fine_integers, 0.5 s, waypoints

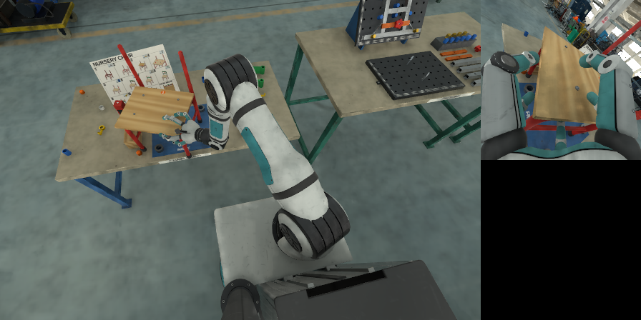R 634 360 269, 58 79 -20, 74 -62 -28, 116, tips 0 -65 146, 56 -18 147, 35 48 147, -43 59 147, -57 -18 147. Base. Head -12 62. Camera 6 175 1033, 46 -10 -88, -21 -98 0
63375,36038,26913,-18916,-6333,-13320,11574,0,-6498,14646,5581,-1807,14683,3466,4802,14686,-4302,5947,14691,-5663,-1806,14691,0,0,0,-2104,10817

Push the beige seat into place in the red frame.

63390,36052,26886,-18928,-6330,-13314,9456,0,-5286,14647,4033,-1328,14485,2554,3491,14488,-3514,4862,14692,-4016,-1281,14493,-7,-9,1,-2084,10816
